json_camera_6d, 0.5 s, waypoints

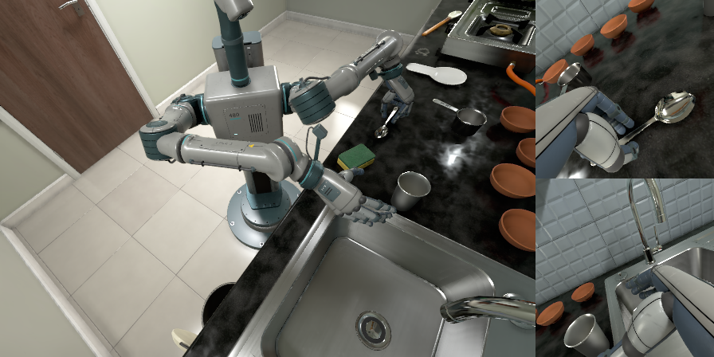R 233 27 551, 85 0 52, 35 75 -57, 93, tips 15 -10 122, 21 103 119, 4 105 123, -13 105 119, -28 101 98. L 421 -213 864, -6 62 79, -82 -47 31, 19, tips 15 -30 122, 24 -65 123, 6 -64 122, -9 -32 78, -18 -32 70. Camera 1534, -9 -58 -81
{"right": {"position": [0.233, 0.027, 0.551], "rotation": [0.386, -0.667, -0.637, 0.351, 0.745, -0.567], "gripper": 0.093, "thumb": [0.015, -0.010, 0.122], "index": [0.021, 0.103, 0.119], "middle": [0.004, 0.105, 0.123], "ring": [-0.013, 0.105, 0.119], "little": [-0.028, 0.101, 0.098]}, "left": {"position": [0.421, -0.213, 0.864], "rotation": [-0.562, 0.629, -0.536, -0.825, -0.473, 0.310], "gripper": 0.019, "thumb": [0.015, -0.030, 0.122], "index": [0.024, -0.065, 0.123], "middle": [0.006, -0.064, 0.122], "ring": [-0.009, -0.032, 0.078], "little": [-0.018, -0.032, 0.070]}}

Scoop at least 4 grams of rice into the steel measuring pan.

{"right": {"position": [0.233, 0.027, 0.551], "rotation": [0.386, -0.667, -0.637, 0.350, 0.745, -0.567], "gripper": 0.093, "thumb": [0.015, -0.010, 0.122], "index": [0.021, 0.103, 0.119], "middle": [0.004, 0.105, 0.123], "ring": [-0.013, 0.105, 0.119], "little": [-0.028, 0.101, 0.098]}, "left": {"position": [0.422, -0.213, 0.865], "rotation": [-0.575, 0.624, -0.529, -0.816, -0.480, 0.321], "gripper": 0.009, "thumb": [0.015, -0.036, 0.122], "index": [0.024, -0.058, 0.122], "middle": [0.006, -0.060, 0.123], "ring": [-0.009, -0.031, 0.078], "little": [-0.018, -0.033, 0.070]}}
